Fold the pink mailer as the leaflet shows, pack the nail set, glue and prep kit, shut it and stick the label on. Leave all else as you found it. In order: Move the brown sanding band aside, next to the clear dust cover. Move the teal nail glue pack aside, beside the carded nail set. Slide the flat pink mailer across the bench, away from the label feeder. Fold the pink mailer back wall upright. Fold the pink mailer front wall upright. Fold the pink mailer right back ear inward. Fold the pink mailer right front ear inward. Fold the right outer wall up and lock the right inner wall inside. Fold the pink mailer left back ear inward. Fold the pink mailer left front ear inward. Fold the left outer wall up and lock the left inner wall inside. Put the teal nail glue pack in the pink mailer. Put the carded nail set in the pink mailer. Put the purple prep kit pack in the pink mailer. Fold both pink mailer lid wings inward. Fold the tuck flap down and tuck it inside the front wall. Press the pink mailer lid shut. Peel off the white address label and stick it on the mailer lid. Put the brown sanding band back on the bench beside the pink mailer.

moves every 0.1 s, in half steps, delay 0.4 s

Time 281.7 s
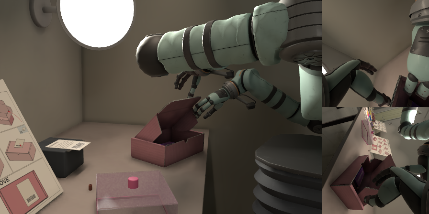C510 R535554519446581523431472434039t513513605i518565605m503565605e639555519 L519533515467591523536535413069t512502605i518420605m504419605e496502424

R509500508467512496500 Lt501501500
R508500510467512496500
R508500510467512496500e503502495
R508500510465512495500e504502493
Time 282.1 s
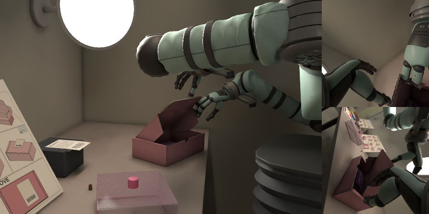C510 R537554520450586507424461447040t513513605i518565605m503566605e640554520 L519533515467591523536535413069t512501605i518420605m504419605e496502424

R509500508465512495500e505500496
R509502508467510496500e507502497 Lt501502499
R509502508467510496500e507502497
R509502508467512496500
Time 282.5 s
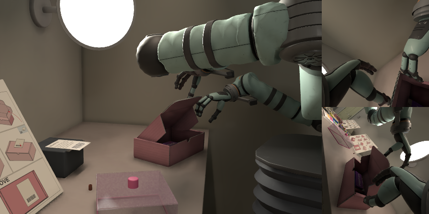C510 R539555523453587486418452469040t513513605i518565605m503565605e642554519 L519533515467591523536535413069t513501605i518420605m504419605e497502424

R508502510467512496500
R509502508467512496500 Lt500501500
R511502509465512495500
R509502508465512495500
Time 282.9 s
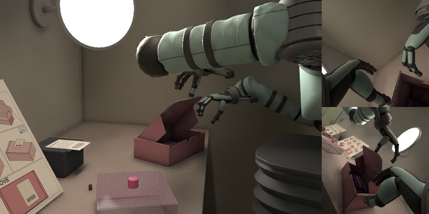C510 R541556525455583468415449489040t513513605i518565605m503565605e645554518 L519533515467591523536535413070t513502604i518420605m504419605e496502424

R509502508467512496500
R509502508467512496500
R507504507465512495500
R506504506467512496500
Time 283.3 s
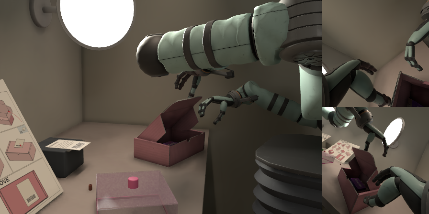C510 R543557527454574451413453511040t513513605i518565605m503565605e647554517 L519533515467591523536535413070t513502604i518420605m504419605e496502424

R498502503469514499500e496512481 Lt500500501
R490502501469516504500
R487504499469516504500
R483506496469518504500
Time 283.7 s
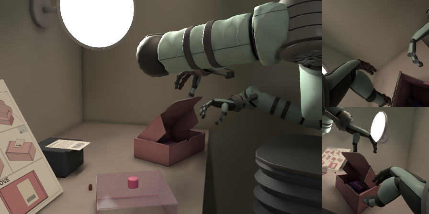C510 R544558528452562439413460528040t513513605i518565605m503565605e648554516 L519533515467591523536535413070t513502604i518420605m504419605e496502424

R483506496469518504500
R483504496470518507500 Lt500501499
R483504496470518507500
R483504496469518504500
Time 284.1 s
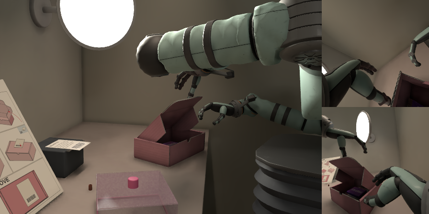C510 R541559529441543431419469550040t513513605i518565605m503565605e647559509 L519533515467591523536535413069t513502605i518420605m504419605e496502424

R483504496469518504500
R483504496471518505500 Lt500499500
R482504495471518505500 Lt500499500
R484504495471516505500 Lt500500501
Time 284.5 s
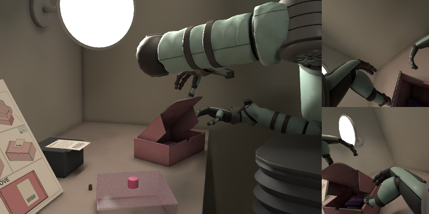C510 R537560529430523432428480567040t513513605i518565605m503565605e644562502 L519533515467591523536535413070t513502604i518420605m504419605e496502424

R490502496482510503500e486508474 Lt500501500
Re491504487 Lt500501500
R499496497
hold
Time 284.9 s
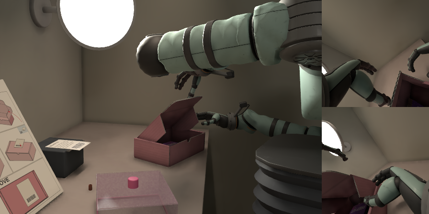C510 R533561528421505439438495579040t513513605i518565605m503565605e641565495 L519533515467591523536535413069t513501605i518420605m504419605e496502424

hold
hold
hold
R500496496 Lt501501499
hold
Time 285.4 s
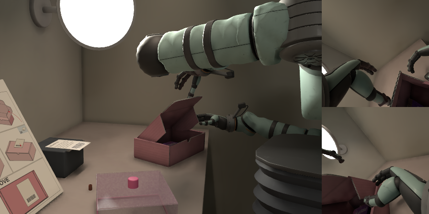C510 R532561528420503440440497580040t513513605i518565605m503565605e640565493 L519533515467591523536535413069t512502605i518420605m504419605e497502424

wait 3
R492502490500514500500 L504496498
R485506483500526500500e496508462 L506494499
R484504485500522500500e496504473 L507494497502502501500t501501501
R482504491502514501500e490502489 L507494500
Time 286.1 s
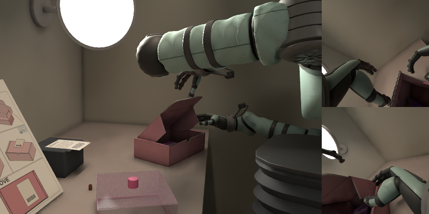C510 R532561528420503440440497580040t513513605i518565605m503565605e640565493 L519533515467591523536535413070t513502604i518420605m504419605e497502424

R480502494502508501500e488502504 L507494500
R482500498e490500515 L507496500
R490504501e496498517 L507496500500502500500
R497508501e500498514 L507494500
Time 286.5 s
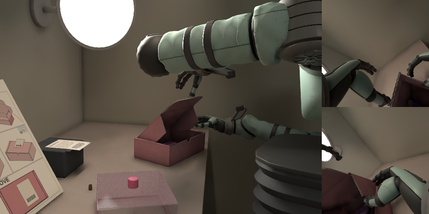C510 R529563526412503452452497588040t513513605i518565605m503565605e640566487 L520533515466591524535535413070t513502604i518420605m504419605e497502425

R501510498e500500507 L507494500
R502508497 L507494500
R501504498 L504496498502502501500
Lt501500499
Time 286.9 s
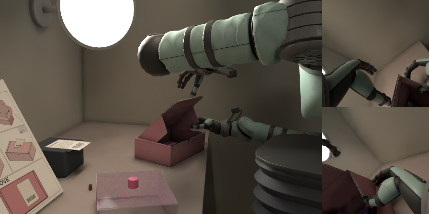C510 R525564526411503454454496589040t513513605i518565605m503565605e638566489 L521532516467591524534535413070t513502605i518420605m504419605e497501426

R499502497m499500500 L499498497500500500500
Lt500501499
L501498498
L510504492500498500500
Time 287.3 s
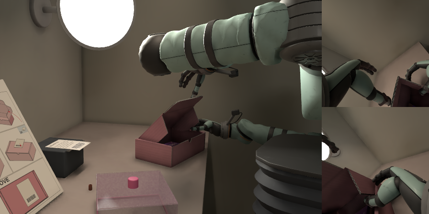C510 R525565526411503454454496589040t513513605i518565605m504565605e638566490 L522532516466591525533536413069t513502605i518420605m504419605e498501426

Rm498501501 L517512485500494500500
L520514484502494501500
Rm497501501 L521516485504496505500
L520518487506498509500
L519522486508500510500t502504500
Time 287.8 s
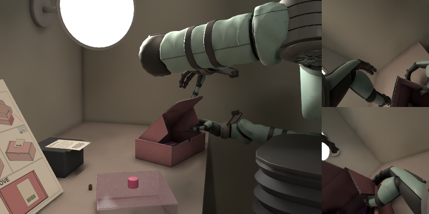C510 R525566526411503454454496589040t513513605i518565605m505565605e638566489 L523532515466591524534536413069t513501604i518420605m504419605e498502426

Rm497500500 L515526488509500513500t503505500
Rt505503500 L511530490510500514500t504507500
Rt506504500m496500500 L506532494510500514500t505507500e507520500
Rt507504500 L502532497510500514500t505508499e509516501
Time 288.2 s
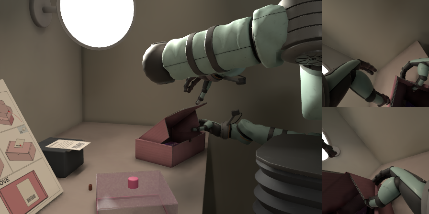C510 R525565526411503454454495589042t510511604i518565605m505566606e638566489 L527536513462589526535539415067t511499604i518420605m504419605e500506427

R500502500t508504500 L497532501510500514500t505508499e507516500
Rt509505500 L493532503510500514500e507516500
Rt509505500 L487528506507500512500t504506499e504510500
Rt508505500m497499500 L482524510505500508500e502504501
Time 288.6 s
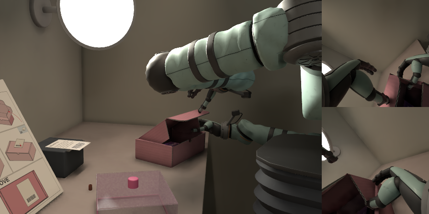C510 R525565526411503454454495589042t509511604i518565605m504566605e638566489 L529543511452582532530550419067t511499605i518420605m504419605e502512427

Rt507505500 L478520512t502502500e502500501
L478516512502500501500t502500500e499496502
L486508507t501498500
L493502503t500497500
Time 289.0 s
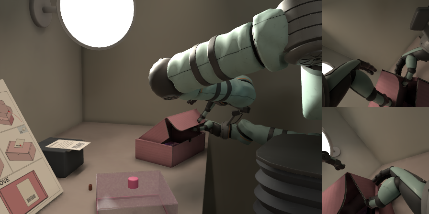C510 R525565526411503454454495589042t512512604i518565605m504566605e638566489 L528548512446576536526556421073t514505604i518420605m504419605e503514427

Rt503504500m497498499 Lt499496501
Rt502503500 L497500501502500501500t499496501
Rt501502500 Lt499496501
Rt500501500 Lt499496501
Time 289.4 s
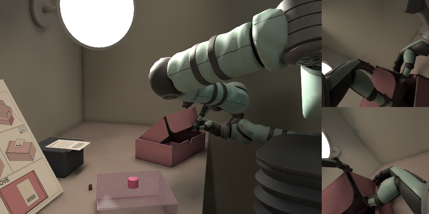C510 R525565526411503454454495589040t516514605i518565605m503567606e638566489 L524552514445575537525557422074t515507604i518420605m504419605e503514428

Rt499501500m497496499
Rm498495499 L497498501499500497500t499496500
Rt499500500 L493502503493500488500
R503504499498496496500t499500500m498494499 L492504505485500479500
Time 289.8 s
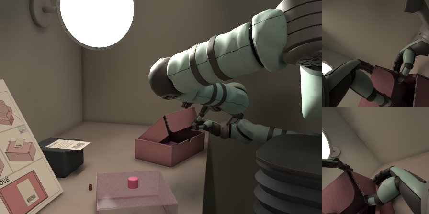C510 R525565526411503454454495589039t516515605i518565605m503568605e638566489 L524552514445574537525558422071t514504604i518420605m504419605e503514428

R502506504498482496500 L491504506483500475500
R503506507499468497500t499500499 L491504506483500475500e491474499
R502506508499462497500t499500499m498493499 L491504506483500475500e490474501
R502504508498460496500 L488504507484500473500e493480500
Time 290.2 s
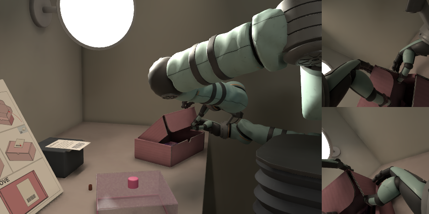C510 R525565526411503454454495589039t515515605i518565605m503568605e638566490 L524553515450579534529552420070t512502604i518420605m504419605e502513427

R502504508498460496500 L490506505484500473500t501497501e494484498
R502504508499460497500m498493499 L490506505484500473500e496486500
R503504507499460497500 L490506505481500474500e498486503
R501504506499464497500t500500501 L492508505485500479500e500492504
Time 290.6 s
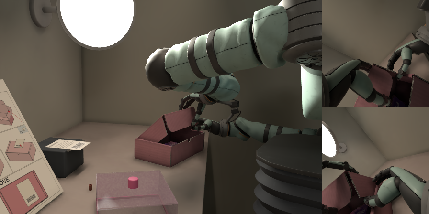C510 R526565527424503435435495576041t512512604i518565605m504567605e636564502 L523554516466592522537534414070t512502604i518420605m504419605e500508427

R502504501500480496500 L498514499499500497500t500495501e503508499
L503518495510500514500e506520499
R503504495499498497500m497494499 L506514494509500513500t500494501i500504501
R502504497499498497500 Lt500494501
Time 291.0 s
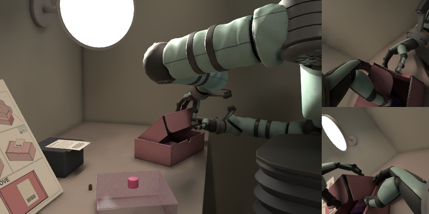C510 R527565529444503418418495556040t513514604i518565605m504566605e631560512 L521556517483598510542517411072t513504604i518418605m504419605e500505428

Lt500494501i500505501
Rm498493499 Lt500493501i501506501
L498502499
L498508499501502503500i501506501
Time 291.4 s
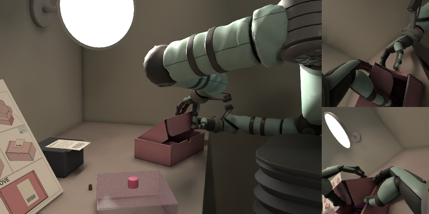C510 R527565530451503413413495549040t512513605i518565605m503566605e628558516 L522559516480597513542521412073t513504604i517416605m504419605e500508427

L499512497503502507500t499493501i501507501
L503514495506502509500t499492501
L507516493505500510500
L511512490503500507500i501507501
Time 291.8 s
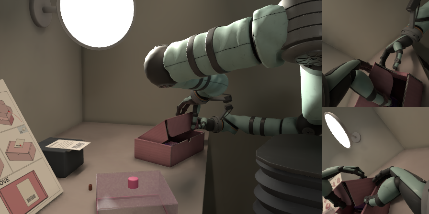C510 R527565530451503413413495549040t512513605i518565605m503566605e628558516 L521559516480597514542521412072t513503604i517417605m504419605e500508427

L512508489i501508501
L510506492i501509502
Lt499495500i501511502
Lt499496500i501512502
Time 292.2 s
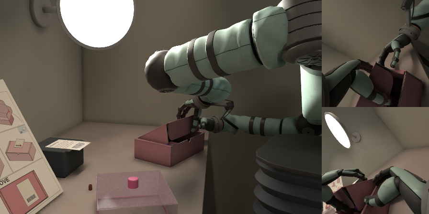C510 R527565530451503413413495549040t512513605i518565605m503566606e628558516 L522561516473595518540528413070t513501605i518417605m504419605e501511427

Li501513502m500501500
Lt498497500i502514502
Rm498495498 L502502497494502494500i502515502
L501504498490502486500t498497500i502515502
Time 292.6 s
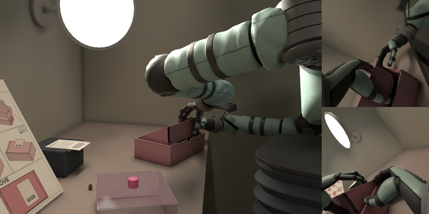C510 R527565530451503413413495549039t512513605i518565605m503565605e628558516 L523562515473594519540529413070t513500605i517415604m504419605e501512427

Rm498496499 L499504497488502485500i502515502
Rm498496499 L499502497488502485500
hold
Rm498497499 Li501514501
hold
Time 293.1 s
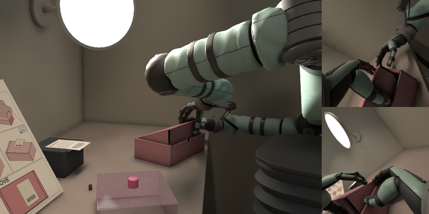C510 R527565530451503413413495549039t512513605i518565605m503564605e628558516 L524563515478596516541524412070t513501604i518418605m504419605e501511427

Li501514501
Lt497498501i501512502m500497500
Rm497497500 L504502490495502497500t497501501i501509503m500495500
L504502486t497501500i501508503e495490497
Rm497498500 L504500486495502497500i501508502
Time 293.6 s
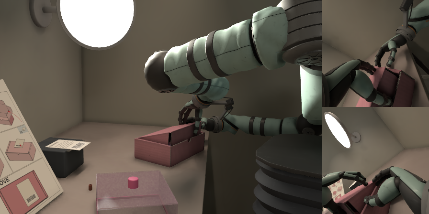C510 R527565530451503413413495549039t512513605i518565605m504565605e628558516 L524563515484598512542518411071t514503604i518419605m504419605e501510427

L507500485496502495500t498501499i500509502
L509508487498502499500t500502500
L509516489501500506500t502502500i500507501
Rm497499500 L509518489501500506500
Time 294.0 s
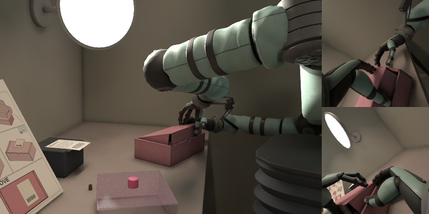C510 R527565530451503413413495549039t512513605i518565605m503565605e628558516 L524563513485598510542516411076t511504605i519416606m504415605e500509426

L508516491502502504500i499506501
L506514494i499504501
R506500499 L505512496t500501500
R520478506499502497500 L502508497498500499500i500504501
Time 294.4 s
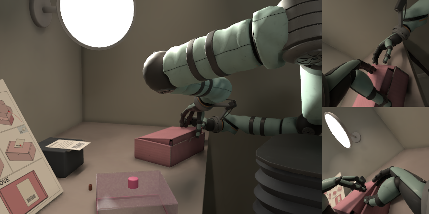C510 R527565530451503413413495549039t512513605i518565605m503565605e628558516 L526565511483598511541517411077t512506604i519418606m504415605e500511425

R540456511499506497500 L502504497i501503501
R563440509499512497500m501500500
R570442502500516500500m503501500 Li501502500
R544464497m503502500
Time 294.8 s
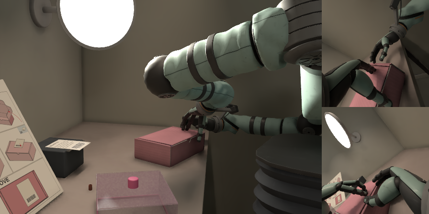C510 R529563530450503413413496549039t512513605i518565605m501565605e631558516 L526568511482598512541519411079t512507604i517417606m504415605e501513425

Li501501500
Li501499499
hold
Li501498499
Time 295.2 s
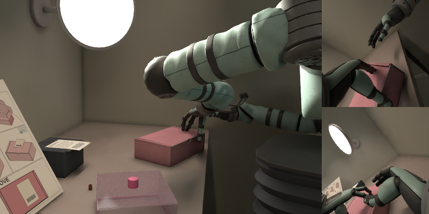C510 R541553532443504418418496557039t512513605i518565605m503565605e646556515 L527567511482598512541519411078t512507604i517418606m504415605e501513425

R502496497 Li501497498
R502496497500502500500 L498500499i501496498
L493498503i501496497
L477498514i501495497
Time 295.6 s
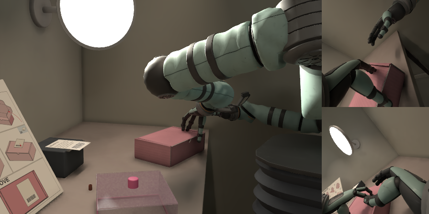C510 R540553532443503418418496557040t512513605i518565605m504566605e646556515 L527568511482598512541519411078t512507604i518418606m504415605e501513425

L456498529i500494496
L447498535i500495498e501484513
L447498535i499499501e503484514
L449496532t499498500i499502502e506488513
